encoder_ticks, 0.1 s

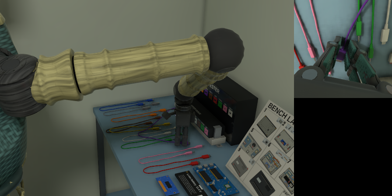R joints 107 52 39 102 94 52 -74, 701 -379 21, -1 0 -100, 88 47 -1, 19. Torso joints 777. Base. Camera -471 -927 862, 76 47 -45, 53 -85 2
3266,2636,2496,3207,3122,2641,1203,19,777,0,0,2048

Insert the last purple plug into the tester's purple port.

3269,2638,2496,3208,3123,2643,1202,0,777,0,0,2048
